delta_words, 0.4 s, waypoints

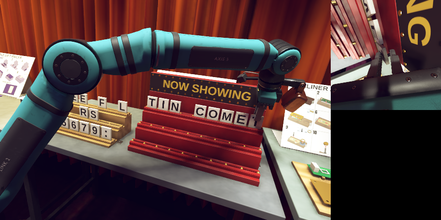R 357 207 641, 12 93 35, 30 -37 88, 20. Camera 400, 3 32 95, 100 -9 0

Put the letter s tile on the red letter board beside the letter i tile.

R left 11 up 32 near 9 tipaway 1
